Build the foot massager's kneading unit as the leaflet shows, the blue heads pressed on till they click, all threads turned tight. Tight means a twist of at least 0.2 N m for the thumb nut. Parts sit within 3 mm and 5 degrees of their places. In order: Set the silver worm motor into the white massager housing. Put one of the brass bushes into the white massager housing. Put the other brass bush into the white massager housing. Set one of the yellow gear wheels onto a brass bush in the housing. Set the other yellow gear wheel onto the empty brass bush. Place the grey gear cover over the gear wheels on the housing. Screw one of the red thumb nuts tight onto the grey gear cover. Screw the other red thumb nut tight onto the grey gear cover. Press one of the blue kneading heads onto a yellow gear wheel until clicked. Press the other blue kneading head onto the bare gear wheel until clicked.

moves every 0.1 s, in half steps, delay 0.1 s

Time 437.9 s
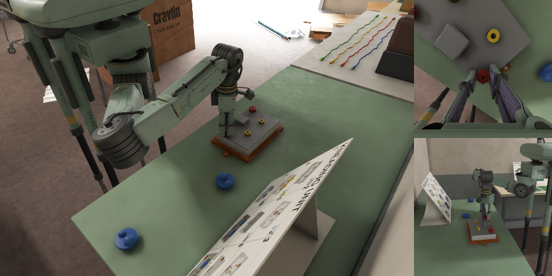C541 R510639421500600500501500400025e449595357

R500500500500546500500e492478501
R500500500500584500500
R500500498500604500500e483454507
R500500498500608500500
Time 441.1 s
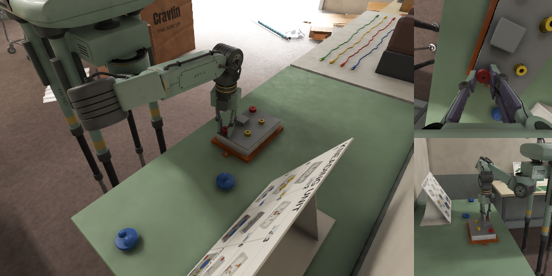C541 R510639421500600500593500464025e441573362

hold
R500500498500498500500
R500500500500490500500
R500500500500454500500
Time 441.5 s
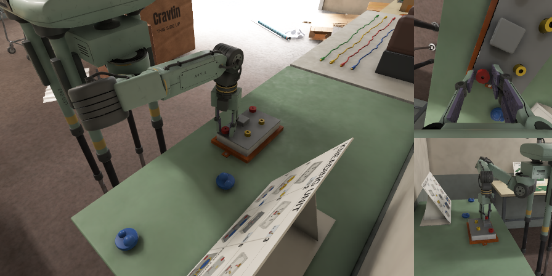C541 R510639421500600500594500465035e442573362

R500500500500414500500
R500500500500394500500e513550483
R500502500500390500500
R500500500500392500500
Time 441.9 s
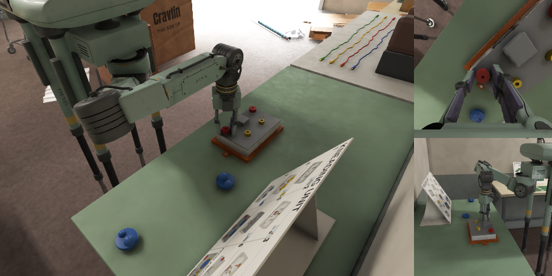C541 R510639421500600500599500515035e443581360

R500500500500392500500e517544491
R500500500500390500500
R500500500498388500500
R500502500498390500500e506510499
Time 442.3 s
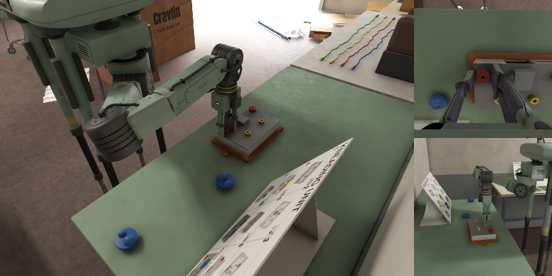C541 R510639421500600500559500581035e447591357

R500502500500390500500e500500500
R500500500500390500500e498494500
R500500500500392500500e500500500
R500500500500392500500e498492500
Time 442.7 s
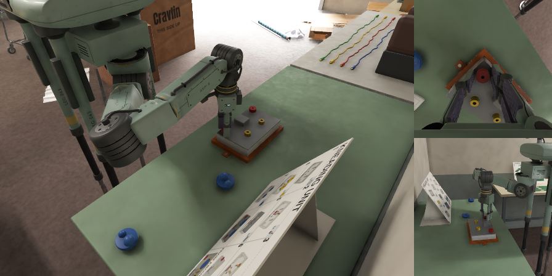C541 R510639421500600500484500599035e448593357

R500500500500392500500e498496500
R500500500500390500500e502504500
R500500500500390500500e500500500
R500500500500388500500e504508499
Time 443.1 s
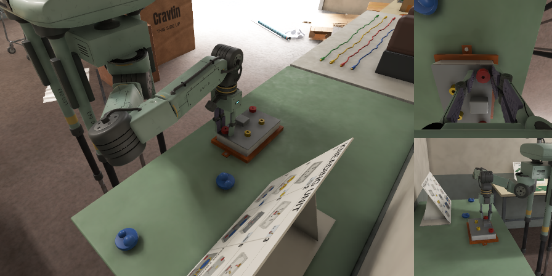C541 R510639421500600500420500559035e447593357

R500500500500390500500e498494500
R500500500500388500500e502502500
R500500500500390500500e500496500
R500500500500390500500e502504500
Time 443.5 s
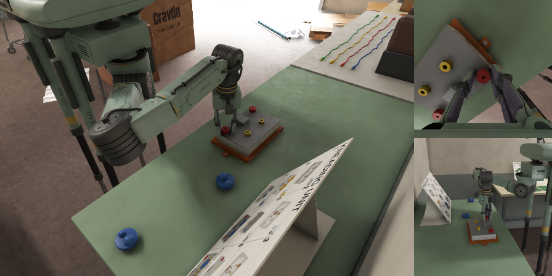C541 R510639421500600500401500485035e448593357

R500500500500390500500e498492500
R500500500500388500500e498496500
R500500500500390500500e500504498
R500500500500390500500e500498500
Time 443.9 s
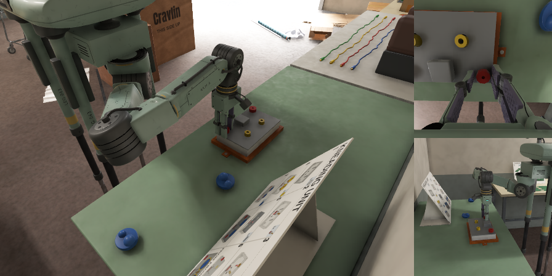C541 R510639421500600500442500419035e448592357

R500500500500396500500e502508498
R500500500500432500500
hold
R500500500500496500500
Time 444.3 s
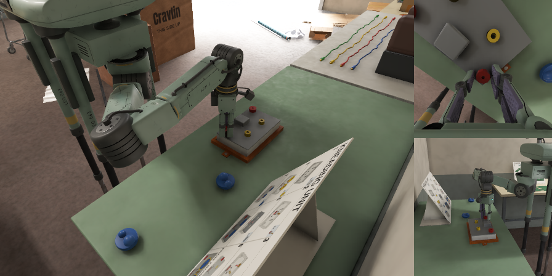C541 R510639421500600500505500400035e448594357

hold
R500500500500500500482
R500500500500502500500
hold
R500500500500502500500
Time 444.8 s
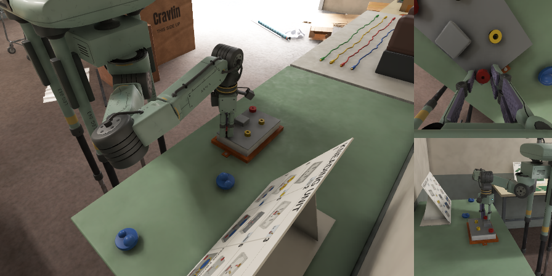C541 R510639421500600500506500400030e448595357

R500500500500502500500
R500500500500504500500
R500500500500510500500
R500500500500546500500e490476502
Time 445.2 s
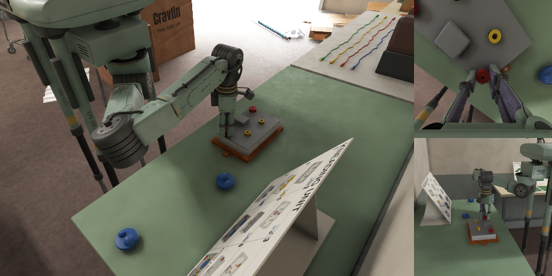C541 R510639421500600500505500400025e448595357

R500500500500588500500
R500500500500608500490e481452507
R500500500500612500500
R500500500500612500500e482448511
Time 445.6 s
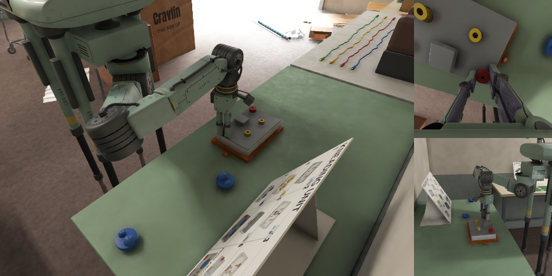C541 R510639421500600500454500411025e446588358

R500500500500614500500
R500500500500614500500e493474507
R500500500500612500500
R502500500500614500500e502500500
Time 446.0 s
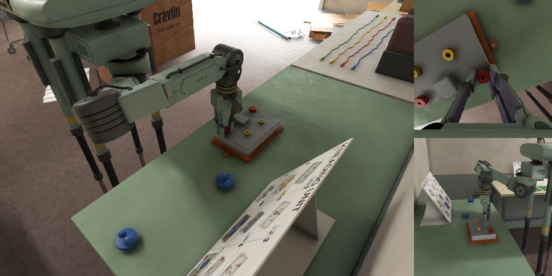C541 R510639421500600500404500471025e443580360

R502500500500614500500
R502500500500616500500e504504499
R502500500500614500500e502502500
R502500500500614500500e506510497
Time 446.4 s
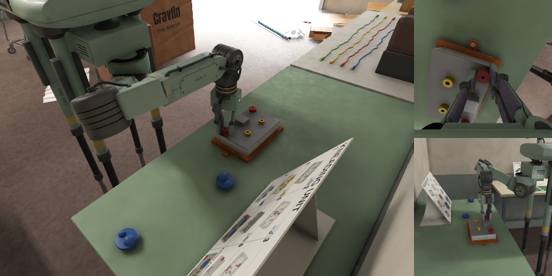C541 R510639421500600500413500550025e442578361

R502500500500614500500e502498502
R502500500500612500500e502502500
R502500500500614500500e500494502
R502500500500614500500e502500500
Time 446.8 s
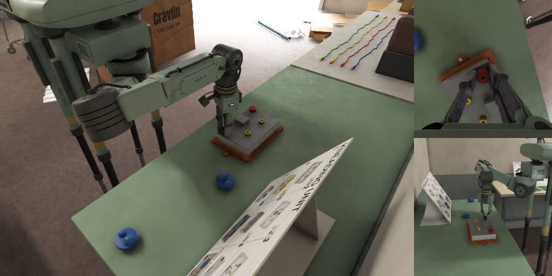C541 R510639421500600500477500597025e443579360

R502500500500616500500e504506497
R502500500500614500500e504504499
R502500500500608500500e502500500
R502500500500580500500e504508497
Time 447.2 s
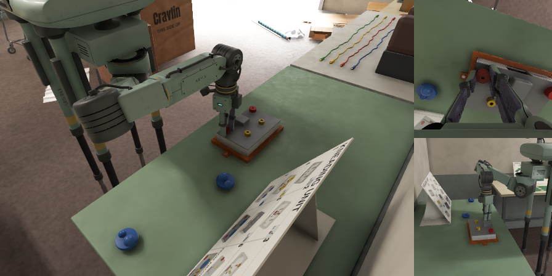C541 R510639421500600500555500584025e443579360

R502500500500550500500
R502500500500534500500
R502500500500530500500
R502500500500530500500
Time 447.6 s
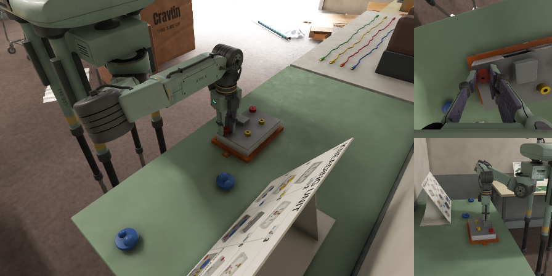C541 R510639421500600500583500555025e443579360

R502500500500530500500
R502500500500522500500e500498500
R502500500500516500500e501510496
R500500500500496500500e500498500
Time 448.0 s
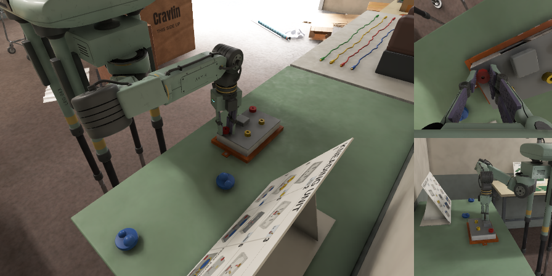C541 R510639421500600500593500536025e443577361

hold
hold
hold
hold
R500500500500498500540
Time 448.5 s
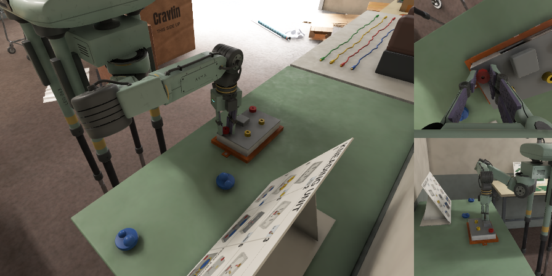C541 R510639421500600500593500537025e443577361

R500500500500498500540
R500500500500500500540
R500500500500500500539
hold
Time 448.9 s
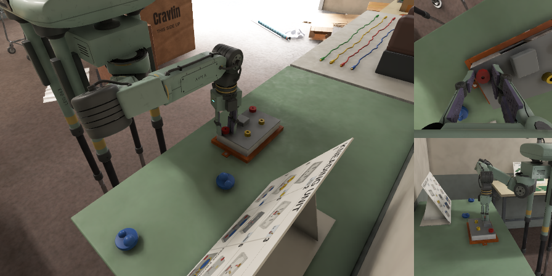C541 R510640421500600500593500538035e442577361

hold
hold
hold
R500494500
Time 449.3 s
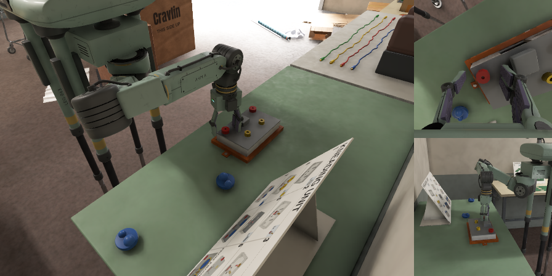C541 R510640421500600500593500538070e442577361

R500474498
R501460492504504499500
R499454474511510494500
R498462454516518489500
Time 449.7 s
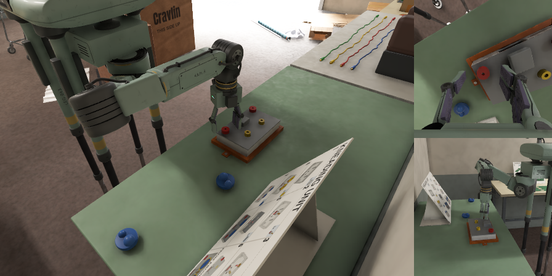C541 R510635420500600501593500537070e441576361

R497478438515524483500
R498494429511528480500
R498502419502532479500e409528502
R495506414493534485500
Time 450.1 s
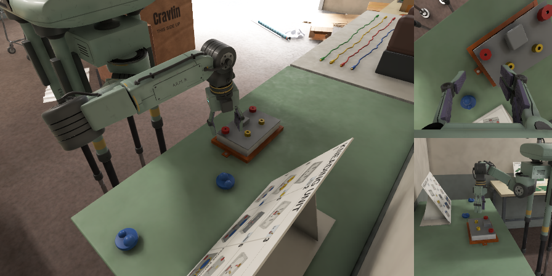C541 R510630409512599510597486521070e424584359

R495510412487534494500
R495512412486534502500
R495514414488534512500
R494518420493532519500
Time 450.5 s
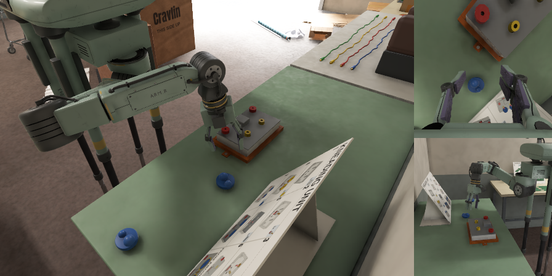C541 R509631390519598500598481498070e412584361

R495524434500526522500e525478502
R495530450506520521500
R497530472507512515500
R498526488506506509500
